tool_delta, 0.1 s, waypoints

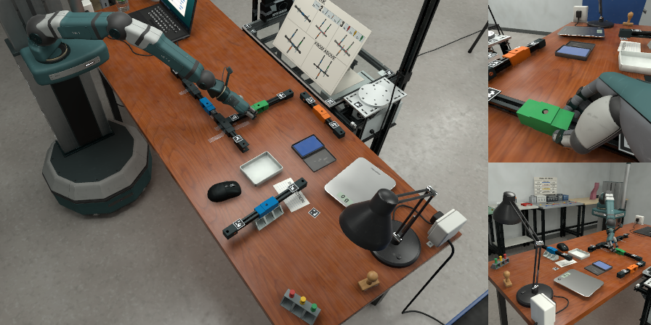R 35 1252 1240, 51 77 39, 57 4 -82, 24, tips 15 28 124, 20 67 125, 4 67 125. Base. Camera 1277, 0 79 61, 100 0 0

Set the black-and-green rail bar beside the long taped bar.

R499502499501496499486t503530489i500480493m500488496 B500500500
